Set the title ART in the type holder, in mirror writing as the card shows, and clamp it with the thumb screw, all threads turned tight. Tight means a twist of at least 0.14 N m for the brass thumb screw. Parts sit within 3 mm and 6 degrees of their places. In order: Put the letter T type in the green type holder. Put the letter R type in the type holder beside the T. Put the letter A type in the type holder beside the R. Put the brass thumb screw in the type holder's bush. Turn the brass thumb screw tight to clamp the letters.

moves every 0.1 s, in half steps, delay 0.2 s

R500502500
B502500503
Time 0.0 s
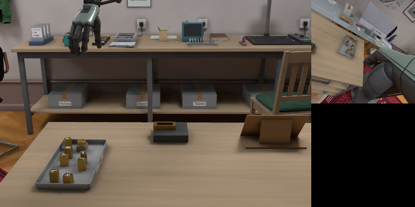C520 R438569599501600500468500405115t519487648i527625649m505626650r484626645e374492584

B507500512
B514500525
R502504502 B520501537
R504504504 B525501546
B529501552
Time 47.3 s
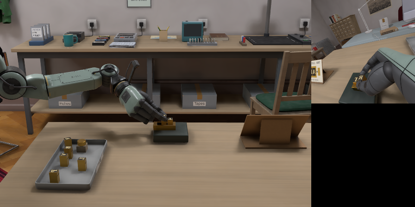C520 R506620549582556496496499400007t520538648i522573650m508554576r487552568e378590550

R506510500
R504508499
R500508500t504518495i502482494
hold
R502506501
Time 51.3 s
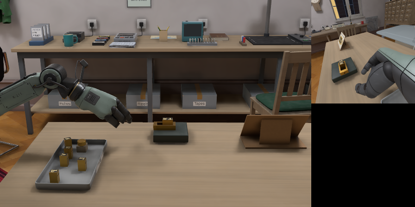C520 R472616536545575549575499434018t519530649i520582650m508552589r487549579e340607527

R463506485492462505500
R465504485492462505500
R465504485490464505500
R462506486490464503500
R462506486490464503500
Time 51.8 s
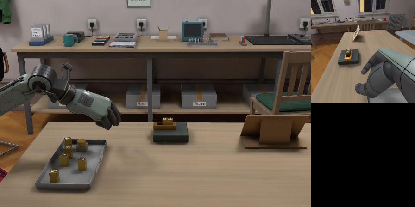C520 R461617532522580555593499464018t519530649i520582650m508552589r487549579e340607524

R462506486490464503500
R461506486490464503500
R457506484491464501500
R454506486491464501500
R452508485489464500500
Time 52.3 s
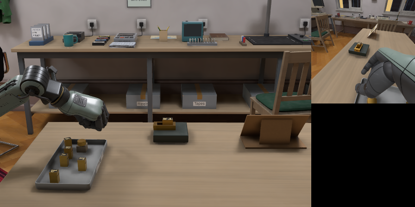C520 R449618528502586551600499497018t519530649i520582650m508552589r487549579e342607521

R447508483489464500500
R443508481492464499500
R444508484494470500500
R452508485494476500500
R470506489496486501500
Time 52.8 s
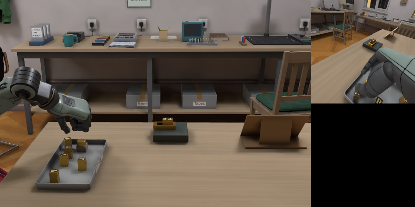C520 R434620523487590541595499531018t519530649i520582650m508552589r487549579e342606519

hold
hold
R507512505
R512524507
R511530506
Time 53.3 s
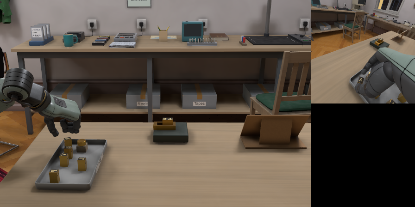C520 R427621521483591537591499542018t519530649i520582650m508552589r487549579e341607519

R506530502
R502526501
R500520500500500500500
R498514499
R500506500
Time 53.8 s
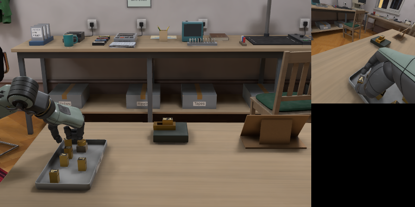C520 R429627522483591537591500542018t519530649i520582650m508552589r487549579e340607519

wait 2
Rt500503500i500498500
Rt499505500i500496500
hold
Rt499505500i500496500
Rt500504500i501496500
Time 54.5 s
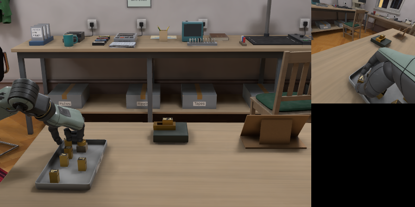C520 R429628522483591537591500542015t520532649i520581650m508552589r487549579e340607520

Rt500504500i500496500
Rt500504500i500496500
Rt500503499i500498499
Rt501509497i501491497m500500497r500500498
Rt502516495i503484495m500499496r500500496
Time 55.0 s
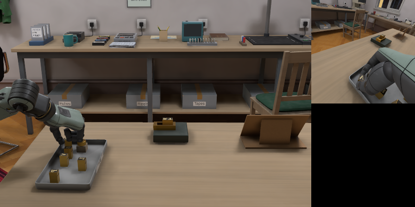C520 R429629522483591537591500542008t519538649i521576650m508552589r487549579e340607520

R500488500t502518494i503483494m500500496
R500460500m500500496r500500497
R508440503500506500500i502483495m500500496r500500497
R521434507500516500500m500500496r500500497
R534444512500526500500m500500496r500501497
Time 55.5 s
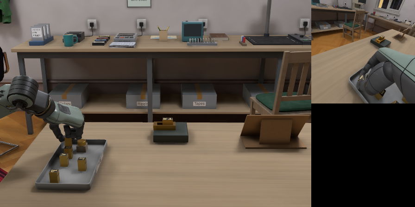C520 R429624522483591537591500542005t519539648i521575649m508552585r487549575e341607519

R547466517500532500500m500500496r500501497
R551486518500536500500
R549496518500538500500m500501497r500501497
R545498516500538500500
R543500516501536498500
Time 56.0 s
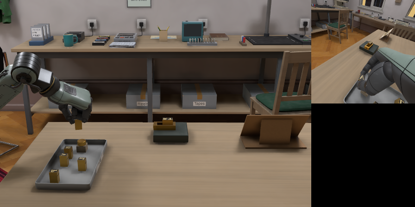C520 R439612526492591540598500518005t519540648i521575650m508552578r487550570e345606519

R541502517501536498500m500501499r500501499
R539504516500538500500
R537502515498538499500
R537502515499538497500
R537502515499538497500
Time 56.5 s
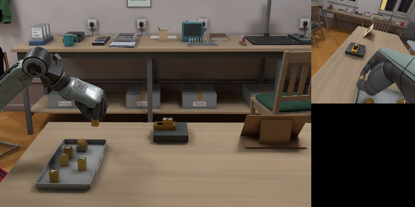C520 R452612530506591541598501483006t519540648i521575650m508554576r487551568e345606523

R537504515500536500500
R537502515500536500500
R537502515498538499500
R534502517498538499500
R534500517500536500500
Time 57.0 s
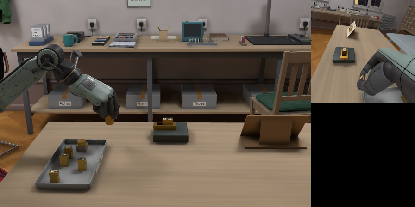C520 R464612535521591535584501446006t519540648i521575650m508554576r487551568e350605528

R536500517500536500500
R539502516500536500500
R539502516500536500500
R540502519500538500500
R542500519498538499500
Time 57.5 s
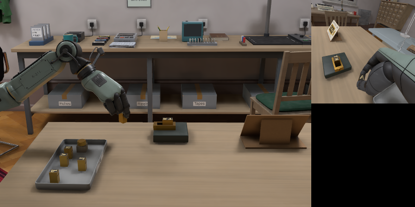C520 R473612538531591526563501423006t519540648i521575650m508554576r487551568e358602533

R542500519498536499500
R544502520500536500500
R548502521500536500500
R551500523500536500500
R552500521500534500500
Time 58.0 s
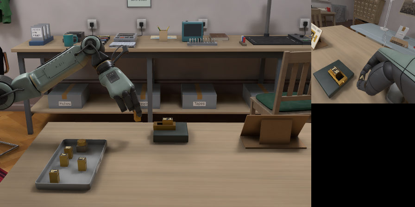C520 R485612543538591513532500405006t519540648i521575650m508554576r487551568e373595542

R552500521500530500500
R548500520500524500500
R537500515500518500500
R519500507
hold
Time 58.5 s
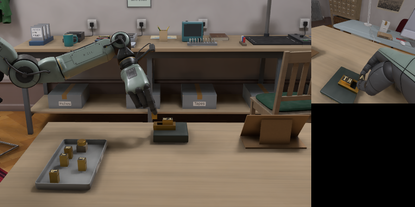C520 R500612548540591501502500400006t519540648i521575650m508554576r487551568e392579551

hold
hold
R499514502499502496500
R499522504497502490500
R501522503497502490500t503516495i503482494
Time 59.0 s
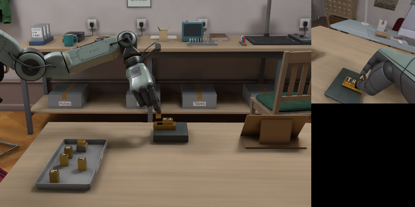C520 R502611549540591499498500400006t519540648i521575650m508554576r487551568e395575553

R504514499500500494500
R504512499501500496500
R504512499
R502510501
R502510501
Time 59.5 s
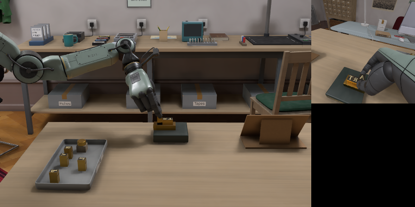C520 R503616549546589498497499400006t519540648i521575650m508554576r487551568e393577553

R502512501499500502500
R502512501499500504500
R503514499501500504500
R502516501502500507500
R502514501500500506500
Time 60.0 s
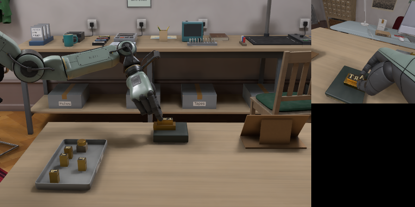C520 R503618549545589497497499400006t519540648i521575650m508554576r487551568e394576553

R502512501
R502512501501500503500
R502508501
hold
hold
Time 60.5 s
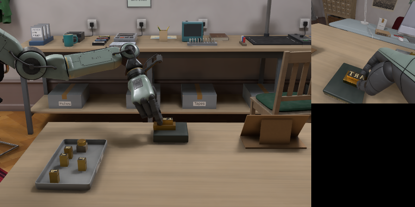C520 R503622549541591498496499400006t519540648i521575650m508554576r487551568e396574553

Rt501508498i501491497
Rt500499500i500499500
Ri500501500
hold
Rt501500500i500501500
Rt500499500
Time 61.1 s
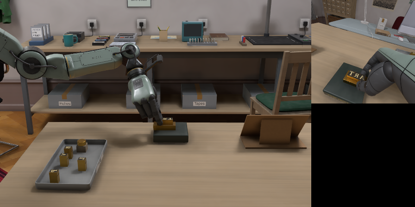C520 R503622549541591498497499400009t519538648i521576650m508554576r487551568e396574553

Rt500494500i499504500m500500501r500500501
Rt500490500i499509499m500501504r500498505
Rm500498508r500499506
Ri499504500m500498510r500499507
Rm500498508r500499506
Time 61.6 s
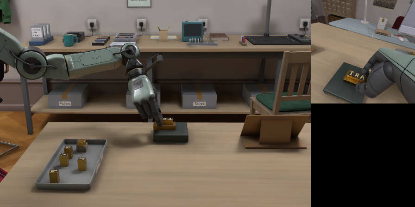C520 R503622550541591498497499400019t519530648i520583650m508555579r487550571e396574553

Rr500499505
Ri500499500m499500503r500499503
hold
R498488499498498499500
R494464498499494497500
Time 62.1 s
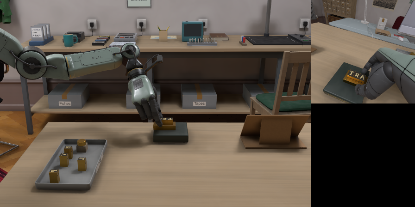C520 R503622550541591498497499400022t519528648i519586650m508552589r487548579e396574553

R486460493501490496500
R472474483501484496500
R463490480500480494500
R459496479501478492500
R455500477501472492500
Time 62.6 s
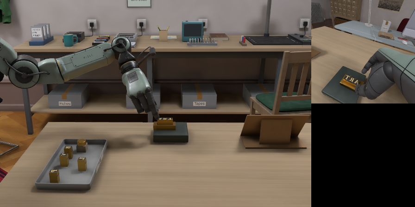C520 R499614547543590502507499400022t519528648i520586650m508552589r487548579e390581550

R452504474502468490500
R451508472502466488500
R455510473504466489500
R458510474505466491500
R459510477505466491500
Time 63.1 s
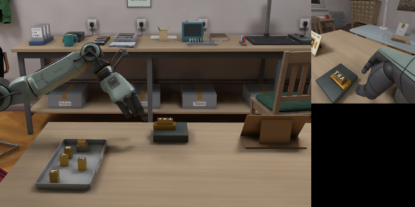C520 R487614541549586517535499406022t519528648i520586650m508552589r487548579e369597540

R459508477506466489500
R460508475506466489500
R462508476508466490500
R463510478509466493500
R465510479509464493500
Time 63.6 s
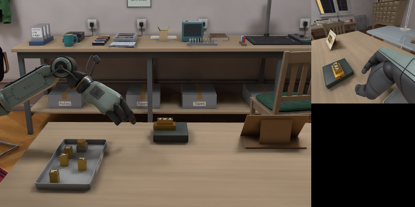C520 R475616536547580538563499423022t519528648i520586650m508552589r487548579e348606530

R466510477509464493500
R466508477509466493500
R463508478508466495500
R465510479510466495500
R463512478512464496500
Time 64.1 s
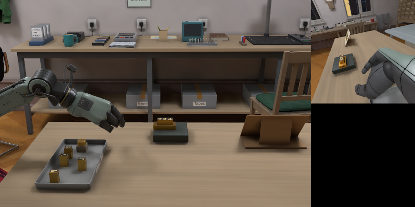C520 R465617530536573558585500447022t519528648i520586650m508552589r487548579e337608526

R464510476511464498500
R464508476510464497500
R462508476510464497500
R458510476511464500500
R452512474513464500500
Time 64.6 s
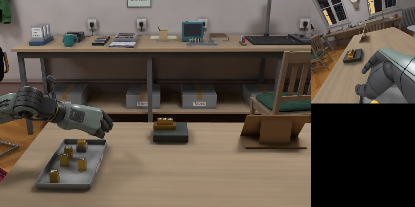C520 R454619525517565574598499478022t519528648i520586650m508552589r487548579e338607521

R450512473510466502500
R456510475508472501500
R464506481506480502500
R480506491
R494504498
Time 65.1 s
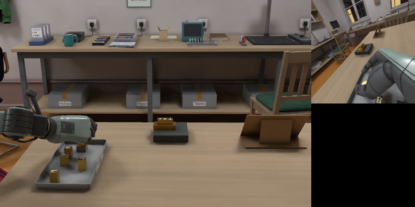C520 R439621518493558581600499509022t519528648i520586650m508552589r487548579e343606514

hold
R500502500500498500500
R500502500
hold
R504504501
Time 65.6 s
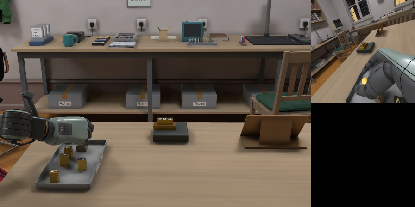C520 R438621517492558581599500510022t519528648i520586650m508552589r487548579e343606514

R510514502
R515522501
R511528500
R506530500
R502526501
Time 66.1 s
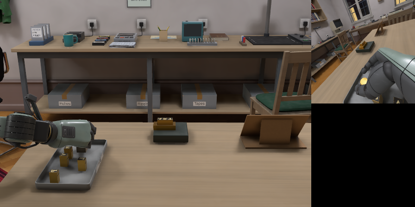C520 R440624517491557581599500511022t519528648i520586650m508552589r487548579e345605513

R500520500
R501514498
R501506498
R500502500
hold
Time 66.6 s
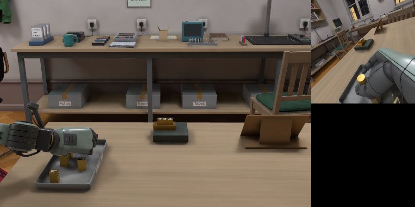C520 R441629517492557581599500510022t519528648i520586650m508552589r487548579e345605513

Rt500501500i500498500
Rt500504500i500495500
hold
Rt500503500i500495500
Rt500503500i501495500
Ri501495500
Rt500503500i501495500
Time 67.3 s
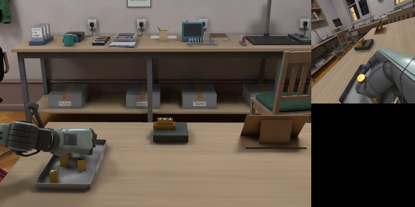C520 R441629517492558581599500510016t519531648i520581650m508552589r487548579e345605513

Rt500503500i500495500
Rt501500500i500498499
Rt501508498i501490497m500500498r500500499
Rt502517495i503482494m501500496r500500496
Rt502522493i504478492
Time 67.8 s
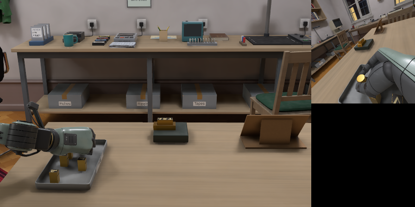C520 R441629517492558581599500510012t520533649i521577651m508552589r487548579e345605513

R500496500i503479493m500500496r500500496
R500472500t502521494i503479493m500500496r500500497
R504450501497498501500m500500496r500500497
R517448511487488506500m500500496r500501497
R533460520478480507500
